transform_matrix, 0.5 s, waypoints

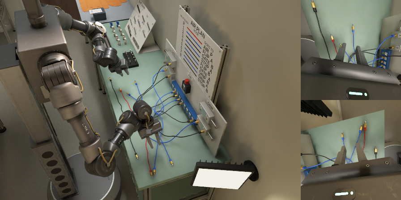R 419 -392 136, 16 -37 -91, -99 -1 -17, 30. L 447 163 160, 41 18 -89, 86 -39 32, 30. Base. Camera 118 -1053 1177, 27 65 -71, 92 -38 0
right matrix: -0.053 -0.985 0.162 0.419 -0.928 -0.012 -0.371 -0.392 0.368 -0.170 -0.914 0.136; gripper: 0.030
left matrix: 0.288 0.863 0.414 0.447 0.902 -0.390 0.185 0.163 0.321 0.321 -0.891 0.160; gripper: 0.030
base: 0.000 0.000 0.000

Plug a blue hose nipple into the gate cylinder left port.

right matrix: -0.055 -0.984 0.168 0.413 -0.929 -0.011 -0.370 -0.393 0.367 -0.176 -0.914 0.139
left matrix: 0.287 0.861 0.419 0.440 0.902 -0.390 0.186 0.162 0.324 0.325 -0.889 0.163
